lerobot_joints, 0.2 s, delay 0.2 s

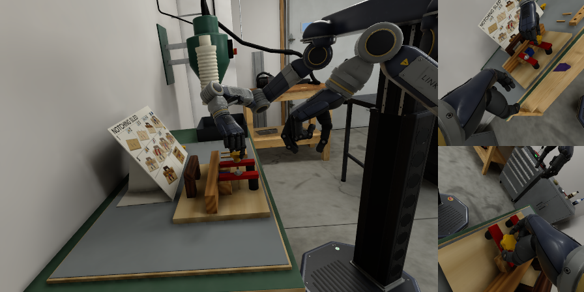R joints 42 57 -64 78 86 -92 -70, 483 -149 119, 0 0 -100, -14 99 0, 27, tips 15 18 124, 15 76 125, 6 43 74, -10 40 66, -22 39 60. L joints 51 51 -59 121 58 -95 6, 423 138 215, 0 0 -100, -77 64 0, 38, tips 15 -20 124, 24 -73 125, 7 -73 125, -10 -40 66, -21 -39 60. Torso joints 633. Base. Camera 775 545 417, -30 -90 -33, -93 35 -11
{"right_j1.pos": 41.8, "right_j2.pos": 56.9, "right_j3.pos": -64.1, "right_j4.pos": 77.9, "right_j5.pos": 86.4, "right_j6.pos": -92.0, "right_j7.pos": -69.6, "right_grip.pos": 28, "right_thumb_x.pos": 15.0, "right_thumb_y.pos": 17.8, "right_thumb_z.pos": 123.9, "right_index_x.pos": 15.0, "right_index_y.pos": 76.0, "right_index_z.pos": 125.3, "right_middle_x.pos": 6.2, "right_middle_y.pos": 43.3, "right_middle_z.pos": 74.4, "right_ring_x.pos": -9.7, "right_ring_y.pos": 40.0, "right_ring_z.pos": 66.0, "right_little_x.pos": -21.7, "right_little_y.pos": 38.7, "right_little_z.pos": 59.8, "left_j1.pos": 50.7, "left_j2.pos": 50.8, "left_j3.pos": -58.6, "left_j4.pos": 120.6, "left_j5.pos": 57.9, "left_j6.pos": -95.0, "left_j7.pos": 5.7, "left_grip.pos": 40, "left_thumb_x.pos": 15.0, "left_thumb_y.pos": -20.0, "left_thumb_z.pos": 124.1, "left_index_x.pos": 24.0, "left_index_y.pos": -73.2, "left_index_z.pos": 125.4, "left_middle_x.pos": 6.7, "left_middle_y.pos": -73.1, "left_middle_z.pos": 125.4, "left_ring_x.pos": -9.9, "left_ring_y.pos": -40.0, "left_ring_z.pos": 66.0, "left_little_x.pos": -21.4, "left_little_y.pos": -39.4, "left_little_z.pos": 59.7, "t1.pos": 632.8, "forward.pos": 0.0, "left.pos": 0.0, "turn_left.pos": 0.0}

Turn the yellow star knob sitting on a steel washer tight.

{"right_j1.pos": 37.2, "right_j2.pos": 60.8, "right_j3.pos": -64.9, "right_j4.pos": 70.7, "right_j5.pos": 91.3, "right_j6.pos": -97.5, "right_j7.pos": -82.6, "right_grip.pos": 25, "right_thumb_x.pos": 15.4, "right_thumb_y.pos": 16.6, "right_thumb_z.pos": 123.9, "right_index_x.pos": 15.1, "right_index_y.pos": 68.5, "right_index_z.pos": 125.3, "right_middle_x.pos": 6.2, "right_middle_y.pos": 43.3, "right_middle_z.pos": 74.5, "right_ring_x.pos": -9.7, "right_ring_y.pos": 40.1, "right_ring_z.pos": 65.3, "right_little_x.pos": -21.5, "right_little_y.pos": 38.8, "right_little_z.pos": 60.0, "left_j1.pos": 50.6, "left_j2.pos": 51.0, "left_j3.pos": -58.5, "left_j4.pos": 120.7, "left_j5.pos": 58.0, "left_j6.pos": -95.1, "left_j7.pos": 5.8, "left_grip.pos": 40, "left_thumb_x.pos": 15.1, "left_thumb_y.pos": -20.1, "left_thumb_z.pos": 124.1, "left_index_x.pos": 23.9, "left_index_y.pos": -73.2, "left_index_z.pos": 125.3, "left_middle_x.pos": 6.7, "left_middle_y.pos": -73.1, "left_middle_z.pos": 125.4, "left_ring_x.pos": -9.9, "left_ring_y.pos": -40.3, "left_ring_z.pos": 65.8, "left_little_x.pos": -20.8, "left_little_y.pos": -39.2, "left_little_z.pos": 59.0, "t1.pos": 632.3, "forward.pos": 0.0, "left.pos": 0.0, "turn_left.pos": 0.0}
